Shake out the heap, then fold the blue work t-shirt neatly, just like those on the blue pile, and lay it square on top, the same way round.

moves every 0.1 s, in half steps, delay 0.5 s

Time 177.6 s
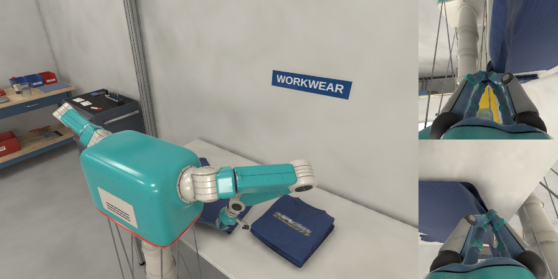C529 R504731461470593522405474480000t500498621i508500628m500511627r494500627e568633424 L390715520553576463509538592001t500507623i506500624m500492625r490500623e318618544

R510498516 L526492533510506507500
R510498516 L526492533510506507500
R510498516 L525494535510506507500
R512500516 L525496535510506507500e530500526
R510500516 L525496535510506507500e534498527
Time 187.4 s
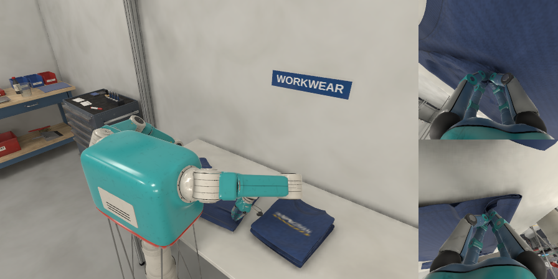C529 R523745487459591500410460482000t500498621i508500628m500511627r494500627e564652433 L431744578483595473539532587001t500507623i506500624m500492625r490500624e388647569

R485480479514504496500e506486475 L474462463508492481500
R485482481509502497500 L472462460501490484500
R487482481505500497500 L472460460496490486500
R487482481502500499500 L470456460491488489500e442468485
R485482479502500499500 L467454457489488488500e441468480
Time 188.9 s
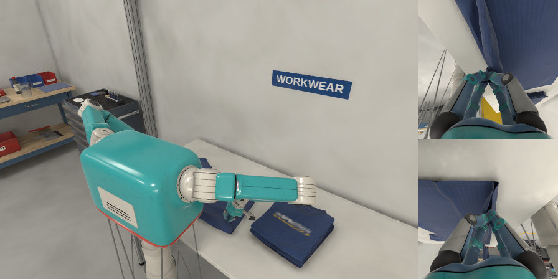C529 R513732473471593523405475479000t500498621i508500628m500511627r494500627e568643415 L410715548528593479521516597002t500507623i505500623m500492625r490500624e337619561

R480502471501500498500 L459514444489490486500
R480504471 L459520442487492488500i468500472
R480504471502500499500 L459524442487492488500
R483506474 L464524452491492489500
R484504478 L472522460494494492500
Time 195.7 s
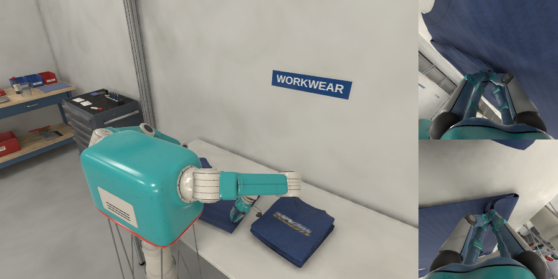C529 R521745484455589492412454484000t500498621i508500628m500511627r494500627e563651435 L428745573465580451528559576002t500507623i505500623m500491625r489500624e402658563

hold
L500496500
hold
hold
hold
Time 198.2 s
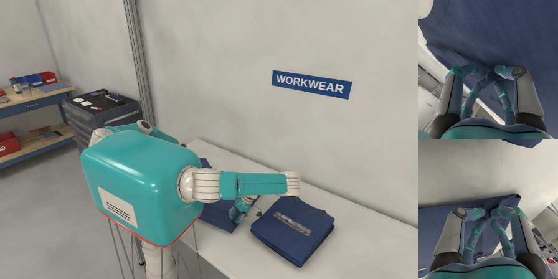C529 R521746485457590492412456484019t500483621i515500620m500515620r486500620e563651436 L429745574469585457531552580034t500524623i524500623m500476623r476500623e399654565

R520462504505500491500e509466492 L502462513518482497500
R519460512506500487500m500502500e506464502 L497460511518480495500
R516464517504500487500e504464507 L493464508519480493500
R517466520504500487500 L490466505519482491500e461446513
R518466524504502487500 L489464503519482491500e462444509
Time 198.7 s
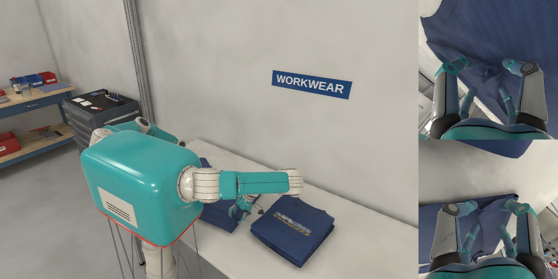C529 R524742485460591495410460484055t500465623i534500623m500534623r466500623e564648434 L430741576472588460526547585068t500541623i541500623m500460623r460500623e397650567

R520468529504502487500 L488464505519480493500
R522470532504500487500 L486466506519480493500
R523472534502500486500 L484470506517480491500
R526472537503500484500 L485468508517480491500
R528474540505500485500 L483472507517480493500
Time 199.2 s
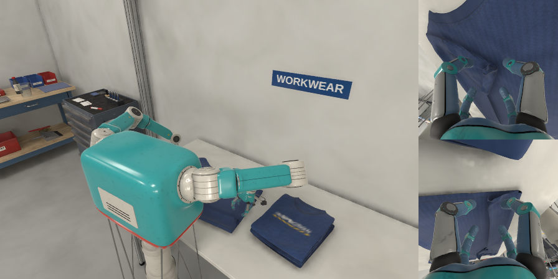C529 R530732490471596499406471483060t500463623i537500623m500536623r463500623e566639435 L429732579484595473512529595070t500542623i541500623m500458623r459500623e387637571

R530478540504500487500 L483474507519482493500
R524484537503500489500 L484478506516484494500
R520488531503502490500 L488482507512488495500
R514490523502502492500 L491488503507492496500
R509492513 L493492502505494497500
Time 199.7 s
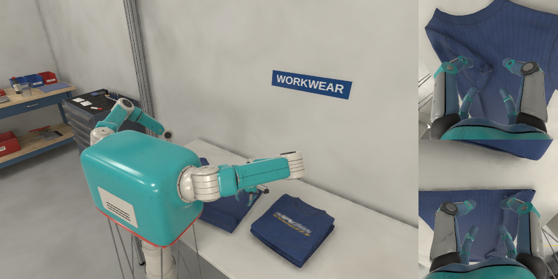C529 R537725499484599502403485482060t500463623i537500623m500536623r463500623e565633439 L425724582495599488495512599070t500542623i541500623m500458623r459500623e377624572

R505496504
hold
hold
hold
L498498493500502500500t500507500i508500500m500493500r492500500
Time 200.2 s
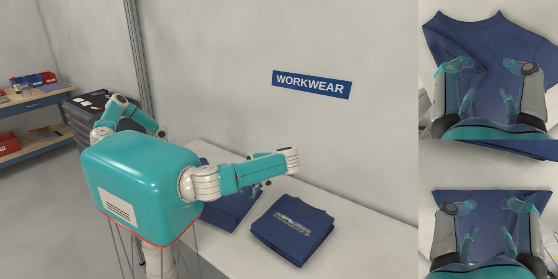C529 R543722508493600505402494483060t500463623i537500623m500536623r463500623e563632445 L422720584500600499483501599070t500542623i541500623m500458623r459500623e371617571

L494498486498504501500t500516500i516500500m500484500r484500500
L490498478496508505500i515500500r485500500
L486500469496514507500
L486502458493518508500
L485506454491520510500
L486512450490524512500e518502501
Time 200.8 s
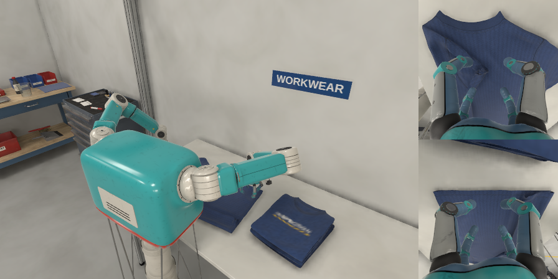C529 R543722508493600505402494483060t500463623i537500623m500536623r463500623e563632445 L422720583500600499483501599077t500546623i545500624m500455623r455500624e371617571

L485516452490524512500e527506502
L490518455490524512500
R498496499 L494520458490524512500
L494524463492524512500
L497526468493524510500
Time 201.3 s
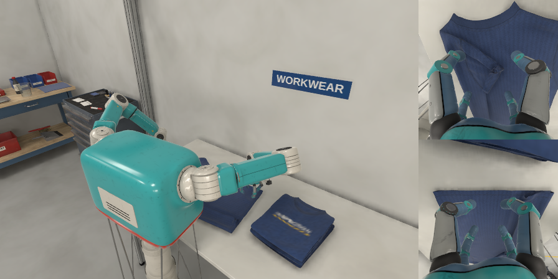C529 R543722508493600505402494483060t500463623i537500623m500536623r463500623e563632445 L418721573492599494498506600101t500557623i557500623m500443623r443500623e371617571

L502528471491524510500
L506530475491522510500
L508536480496512507500
L510542482499504504500
L509542484
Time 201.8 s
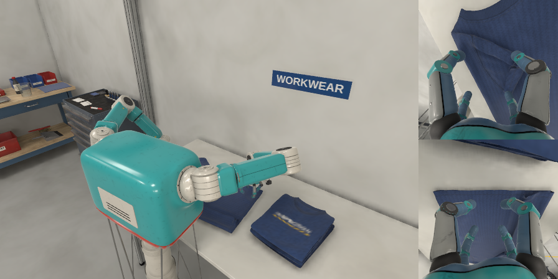C529 R543722508493600505402494483060t500463623i537500623m500536623r463500623e563632445 L416728562479597489520515597101t500557623i557500623m500443623r443500623e379620572

L508538488
L504526493501500498500
L503514497
L501506498
hold
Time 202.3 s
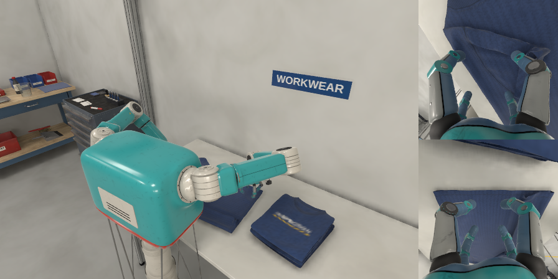C529 R543722508493600505402494483060t500463623i537500623m500536623r463500623e563632445 L418738556471595487531522592101t500557623i557500623m500443623r443500623e388629571

hold
hold
hold
L500496500
L504496501
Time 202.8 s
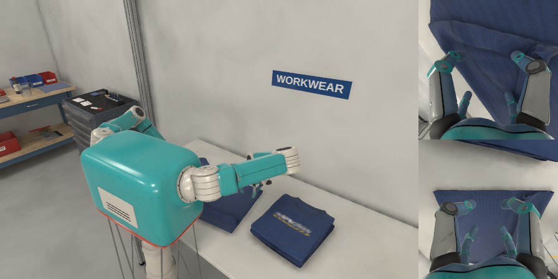C529 R543722508493600505402494483060t500463623i537500623m500536623r463500623e563632445 L419744555472595487531522593101t500557623i557500623m500443623r443500623e391635571

L509496505
L513498506
L517498507
L520498510
L521496513
L521496513
L523498513
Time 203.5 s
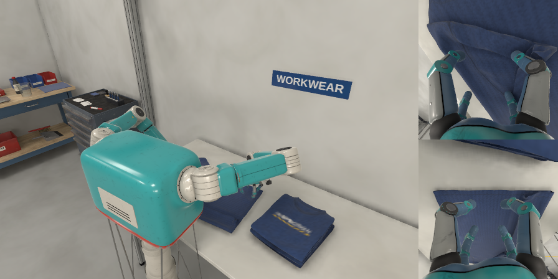C529 R543722508493600505402494483060t500463623i537500623m500536623r463500623e563632445 L420743556472595487531522593101t500557623i557500623m500443623r443500623e392635571

L523498513
L523498515
L523498513
L523498513
L523498513
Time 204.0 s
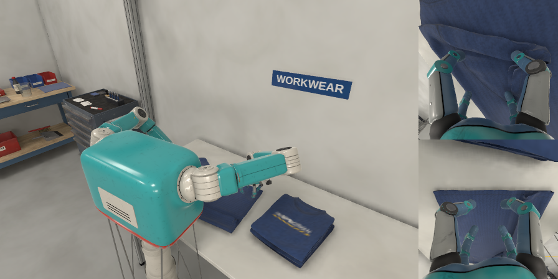C529 R543722508493600505402494483060t500463623i537500623m500536623r463500623e563632445 L426743559472595487531522593101t500557623i557500623m500443623r443500623e395636570

L523500513
L523500513
L521498513
L518496510
L516492509
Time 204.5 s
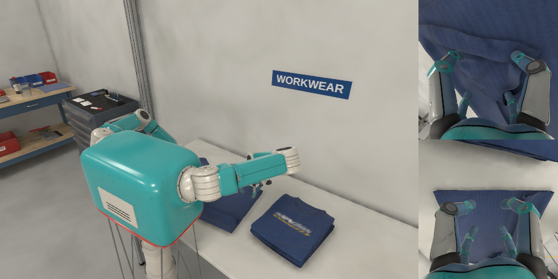C529 R543722508493600505402494483060t500463623i537500623m500536623r463500623e563632445 L433744564472595487531522593101t500557623i557500623m500443623r443500623e398639569

L516486509
L514478508
L512474508
L508474507
L507478504
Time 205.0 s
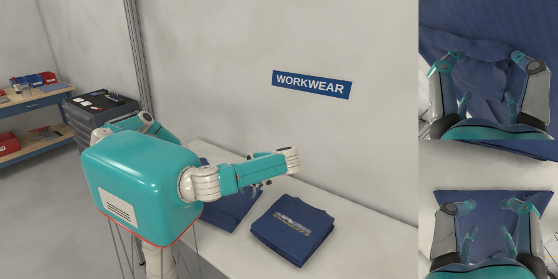C529 R543722508493600505402494483060t500463623i537500623m500536623r463500623e563632445 L438744567472595487531522592101t500557623i557500623m500443623r443500623e402642567

L506484502
L502490501
hold
hold
L499496498
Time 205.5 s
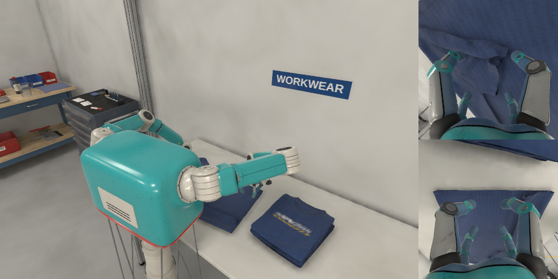C529 R543722508493600505402494483060t500463623i537500623m500536623r463500623e563632445 L442739569472595487531522592101t500557623i557500623m500443623r443500623e404640567

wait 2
L497496497499500498500
L492494493497502495500
L486492485495504490500
L480490482493504483500
L475490480491504481500
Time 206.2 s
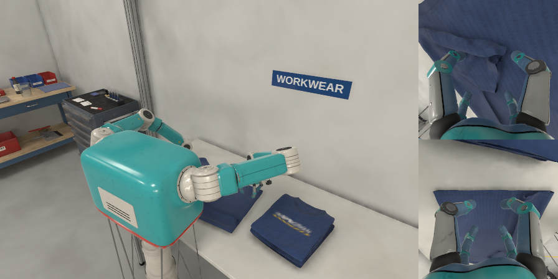C529 R543722508493600505402494483060t500463623i537500623m500536623r463500623e563632445 L443737570472595487531522592101t500557623i557500623m500443623r443500623e404638567

L473492477490506478500
L473494477489506476500
L475496478489506476500e445492509
L477496480490506478500e448494505
L479496481490506478500
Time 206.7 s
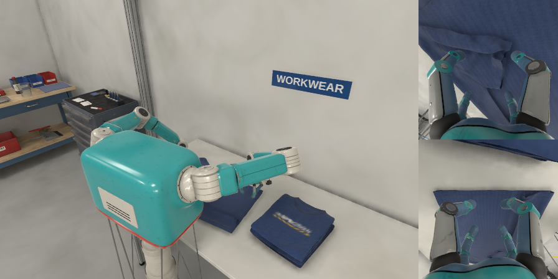C529 R543722508493600505402494483060t500463623i537500623m500536623r463500623e563632445 L440736567481597483536523591101t500557623i558500623m500443623r443500623e398636569

L479504481491504481500
L482510484494504486500
L484524485496502493500
L487536488
L492534491
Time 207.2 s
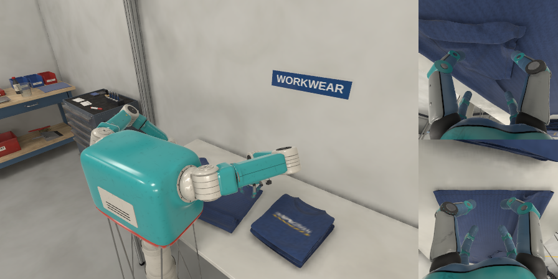C529 R543722509493600505402494483060t500463623i537500623m500536623r463500623e563632445 L434735562499597475544523587101t500557623i558500623m500443623r443500623e382633572

L495522494
hold
hold
L498498499
hold
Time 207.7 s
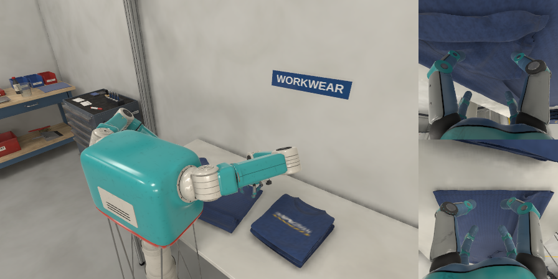C529 R543722508493600505402494483060t500463623i537500623m500536623r463500623e563632445 L430741557509595470549522584101t500557623i558500623m500443623r443500623e374638572

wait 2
L499496502
L499496504
L496498507
L494498513
L493498517
L492496520500502500500
L493496523
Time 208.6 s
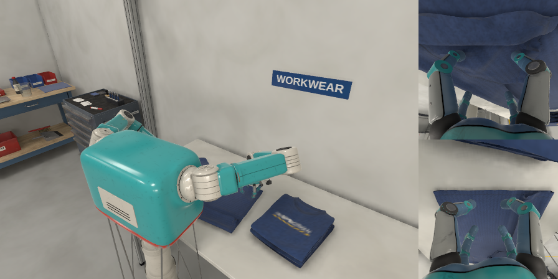C529 R543722508493600505402494483060t500463623i537500623m500536623r463500623e563632445 L430743557509595470549522584101t500557623i558500623m500443623r443500623e375640572

L493498523
L491498522
L491498522
L492498525
L491498524
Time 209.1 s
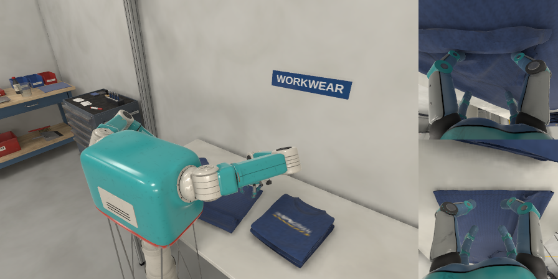C529 R543722508493600505402494483060t500463623i537500623m500536623r463500623e563632445 L428743561508595470549522584101t500557623i558500623m500443623r443500623e373641571

L491498524
L491500524
L493500523
L493498523
L494494521
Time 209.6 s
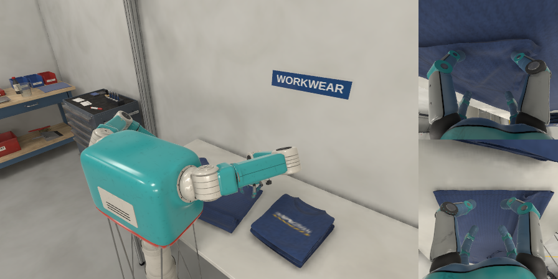C529 R543722508493600505402494483060t500463623i537500623m500536623r463500623e563632445 L427744568509595470550522584101t500557623i558500623m500443623r443500623e372642571

L492492519
L493488517
L493482517
L495476515
L496474513
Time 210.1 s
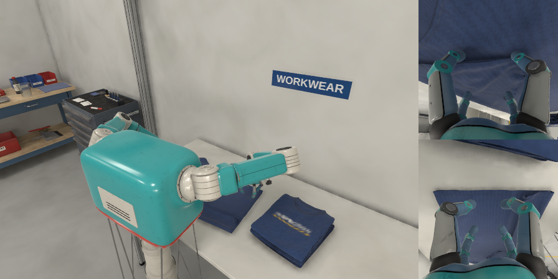C529 R543722508493600505402494483060t500463623i537500623m500536623r463500623e563632445 L425744575509595470550522584101t500557623i558500623m500443623r443500623e371643571

L497476510
L496480507
L496486505
L499490504
hold
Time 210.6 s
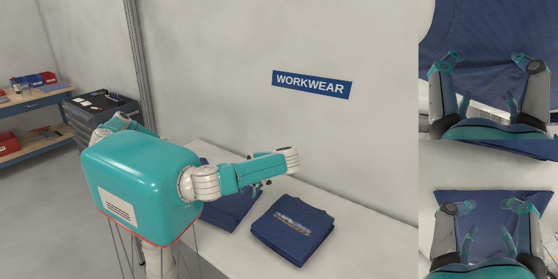C529 R543722508493600505402494483060t500463623i537500623m500536623r463500623e563632445 L423741580509595470550522584101t500557623i558500623m500443623r443500623e370642571

hold
L499496498
hold
Lt500495500i497500500m500504500r503500500
L500496500501498502500t500494500i489500500m500510500r511500500
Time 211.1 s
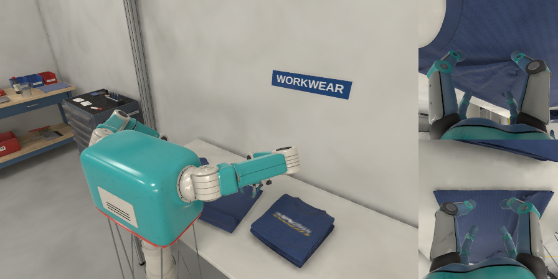C529 R543722508493600505402494483060t500463623i537500623m500536623r463500623e563632445 L422737582509595470550522584101t500557623i558500623m500443623r443500623e369640571

L501492502503494503500m500510500
L507484506506490502500i496500500m500505500r504500500
L508478509507486504500i497500500m500503500r503500500
L512474510511482505500t500499500
L513472512513478506500t500497500
L512472514512478508500t500495500
L512470514512478508500i494500500m500506500r506500500
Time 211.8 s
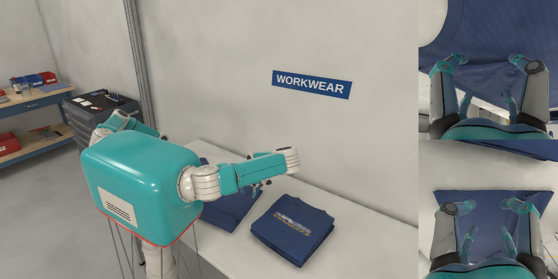C529 R543722508493600505402494483060t500463623i537500623m500536623r463500623e563632445 L423736583508595471548522585088t500552623i550500623m500450623r450500623e369639571

L515470513513478506500i500500499m500501500r500500499
L514470515513476506500i501500500m500499500r499500500
L513470512511478505500
L513470512510478507500e525470499
L513474512510480507500e523476499
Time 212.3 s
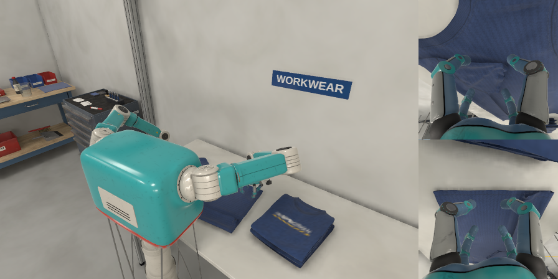C529 R543722508493600505402494483060t500463623i537500623m500536623r463500623e563632445 L425731586507598481533516593083t500550623i547500623m500453623r453500623e371632572

L512478510511484505500e519484499
L507484506507488504500e511490499
L503488503504492501500e511490499
Re499496504 Le504494499
hold
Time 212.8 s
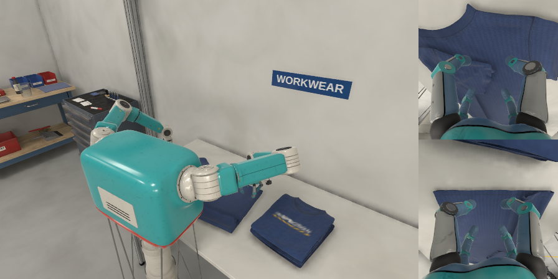C529 R543722508493600505402494483060t500463623i537500623m500536623r463500623e563632445 L429724590504600493512507599079t500547623i547500623m500454623r454500623e375625572

hold
hold
hold
L500496500
hold
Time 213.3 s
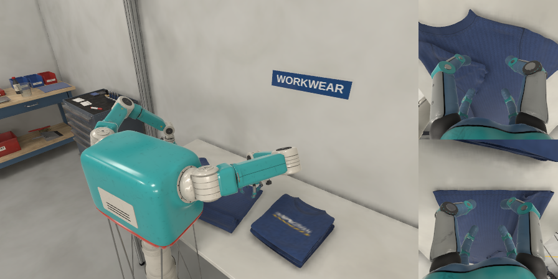C529 R543722508493600505402494483060t500463623i537500623m500536623r463500623e563631445 L432720593500600500500500600080t500547623i547500623m500454623r453500623e378621572

Re501504496 L499496498e498506499
L499496498e492510500
Re502508494 Le492510500
R500492500e504510493 Le494508498
Re504514493 Le494512498
R499496498e502512492 Le492514498
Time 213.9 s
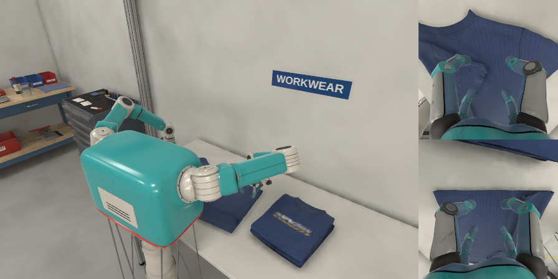C529 R543722509493600505402494483060t500463623i537500623m500536623r463500623e562631445 L432720593500600500500500600080t500547623i547500623m500454623r453500623e378622572

Re502512492 Le490514497
Re503518490 Le490518497
Re503518490 L501494498e490518497
R499496498500498500500e503518490 Le489520497
Re503518490 Le489520497
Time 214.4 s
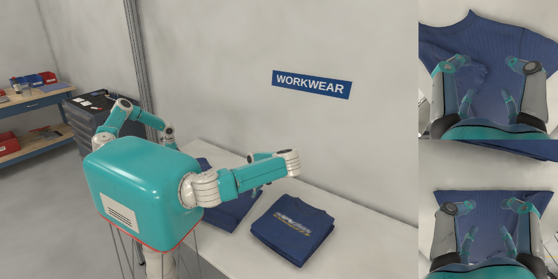C529 R543722509493600505402494483060t500463623i537500623m500536623r463500623e563634444 L432720593500600500500500600080t500547623i547500623m500453623r453500623e376624571

Re502518492 Le491518495
Re502520492 Le491520495
Re502522492 Le491522495
Re500522492 Le491522495
Re500522492 Le491524495
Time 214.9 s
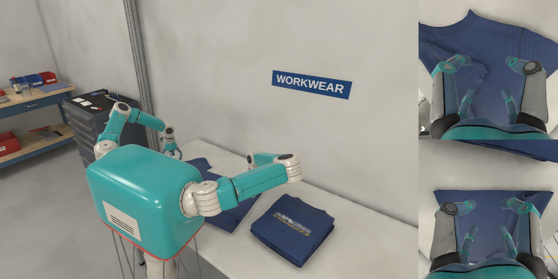C529 R543722509493600505402494482060t500463623i537500623m500536623r463500623e564638442 L432719593500600500500500600080t500547623i547500623m500453623r453500623e373629571

R499498498e500524492 Le491526495
Re500524492 Le491528495
Re500524492 Le491526495
Re500522494 Le493522496
R499498498e501518496 L499498498e494520498
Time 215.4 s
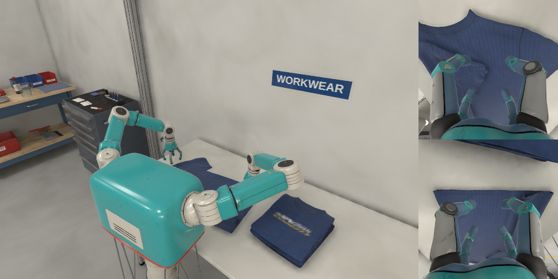C529 R543722509493600505402494482060t500463623i537500623m500536623r463500623e564644440 L431719593500600500500500600080t500547623i547500623m500453623r453500623e371634569

Re501516496 Le496518499
Re501514498 Le498516499
R499500498e501512498 Le498514499
Re501508498 Le498510499
hold
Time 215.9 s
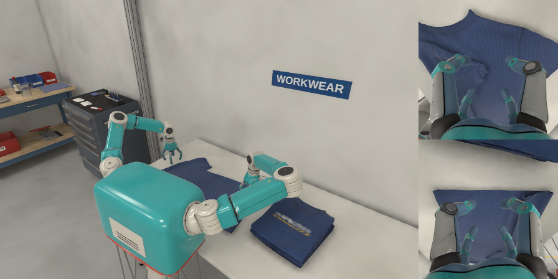C529 R543722509493600505402494482060t500463623i537500623m500536623r463500623e564650438 L432719593500600500500500600080t500547623i547500623m500453623r453500623e368641568

Re500504500 Le500504500
hold
hold
hold
hold
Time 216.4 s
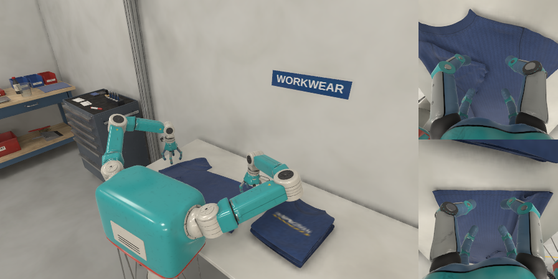C529 R543722508493600505402494482060t500463623i537500623m500536623r463500623e565653437 L431719593500600500500500600080t500547623i547500623m500453623r453500623e367645568

R501500502501500498500t500501500i499500500m500499500r501500500 L503500503t500495500i495500500m500505500r505500500
R503500509t500505499i494500499m500493499r506500499 L508500509502498499500
R509500519501500498500t500502500i498500500m500498500r502500500 L518500516505496497500t500499500i499500500m500501500r501500500
R513500527499500496500t500504499i495500499m500495499r505500499 L528500525508496494500t500495499i492500499m500508499r508500499
R518502537500500494500t500499500i501500500m500502500r499500500 L538502534509494492500t500499500i499500500m500501500r501500500
R520504544500500494500 L544504542511492493500t500495499i494500499m500506499r506500499
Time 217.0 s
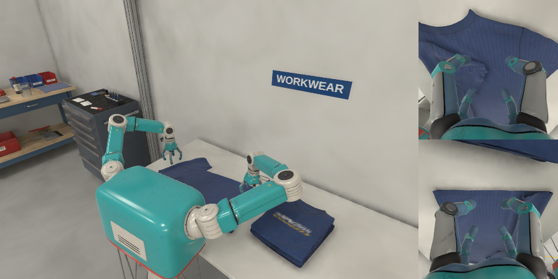C529 R543722509493600505402494482060t500463623i537500623m500536623r463500623e565653437 L432719593500600500500500600079t500546623i547500623m500454623r453500623e367645567

R522506546500500494500i502500501r498500501 L549508544513494491500t500501500i502500500m500498500r498500500
R522508546500500494500 L551510545514494489500
R520510546500500494500 L551512545512492489500
R520512546500502494500e478508544 L549512544511492491500
R520516544502502494500e479510542 L550512542513494491500
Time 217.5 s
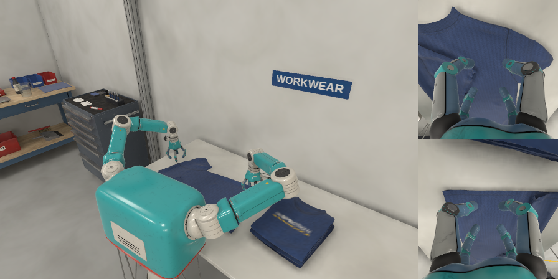C529 R547723516497600505402497482053t500467623i533500622m500533623r467500622e563655442 L439721600504600505496495600067t500541623i540500623m500460623r460500623e372647569

R518516543502500494500 L550514542514494489500
R517520541 L551516540514494489500
R517524541 L549522540512496489500
R515530540 L547524539511496491500
R514532538 L545526537511496491500
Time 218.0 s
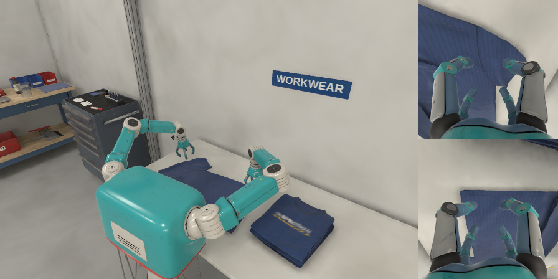C529 R553727529502600504401502483056t500466623i535500623m500534623r465500623e559658454 L453724613512598517488485598069t500541623i542500623m500459623r459500623e384652571

R510528530 L539522529511498493500
R508522523 L531518522508498494500
R504514514 L521510515506498495500
R504508507 L512506510505498497500
R501502502 L505500504
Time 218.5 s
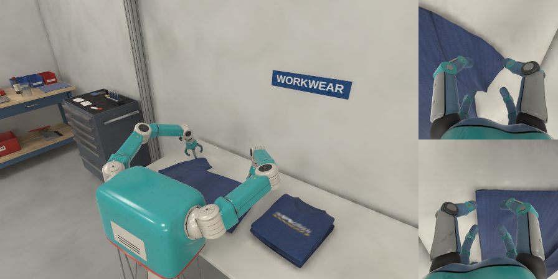C529 R558733539503600504402504483056t500466623i535500623m500534623r465500623e553665465 L466730623519595527482477596069t500541623i542500623m500459623r458500623e397661571

hold
hold
hold
R500498500 L500500500501500498500t500499500i498500500m500502500r502500500
R502502501 L501504502t500493499i489500499m500511499r511500499
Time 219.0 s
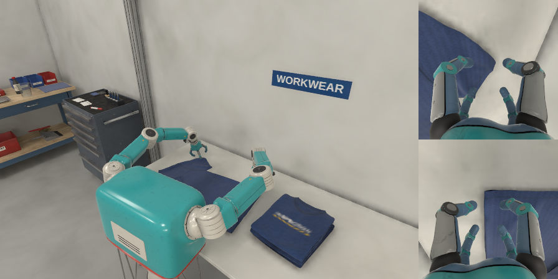C529 R560739545503600504402504483056t500466623i535500623m500534623r465500623e548672472 L474735630522592533479471593069t500541623i542500623m500459623r458500623e406668569

R502508501 L505512506t500497500i497500500m500503500r503500500
R504514501499500502500 L508516507502500499500t500494499i491500499m500508499r509500499
R506516500 L510520507503502497500t500500501i501500501m500499501r499500501
R506516500 L510520509503502497500
R504516501498500499500 L512520510502500499500
R506516502 L512518510502500499500
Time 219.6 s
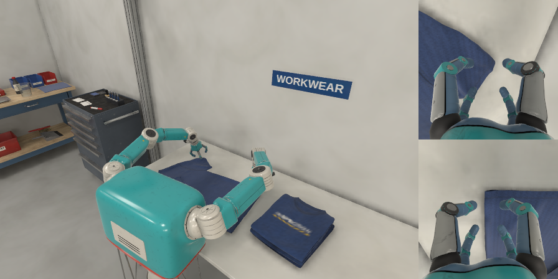C529 R560740545504600505402504483056t500466623i535500623m500534623r465500623e547672472 L474736630523591534479471593064t500539623i539500623m500461623r461500623e406669569

R506516502 L510518509503500497500
R504514501 L508518509
R502510499499500502500 L507512504502500499500
R502504499 L504508501
R500500500500500500500
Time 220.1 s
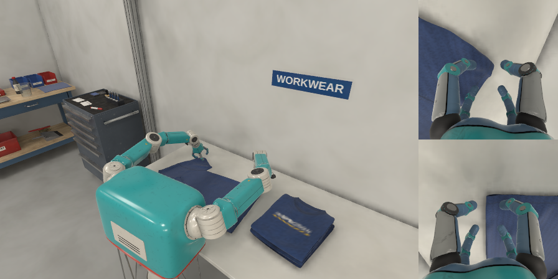C529 R561745546503600504402503483056t500466623i535500623m500534623r465500623e545676474 L477742633525590535479470593059t500537623i536500624m500464623r464500624e411676567

hold
hold
hold
R499498498 L500498500
R499500498
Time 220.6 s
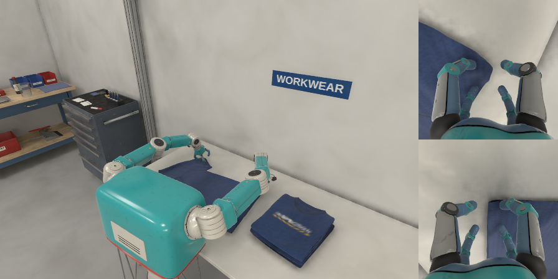C529 R563748546502600503402502483056t500466623i535500623m500534623r465500623e543680476 L479746635526589537478468592060t500537623i536500624m500464623r464500624e416682564

R501502498 L501500498
L500502500
R498500499 L500502500
R498502499 L500500500
R498502499 L500500500
R500500500 L500502500
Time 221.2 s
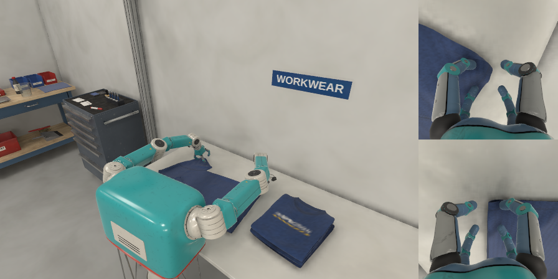C529 R563749546502600503402502483056t500466623i535500623m500534623r465500623e543680476 L479747635526589537478468592060t500537623i536500624m500464623r464500624e417683564

R501502498 L500502500
R499502498 Li501500500
R498502499
Ri501500500 Lm500499500
Li502500500
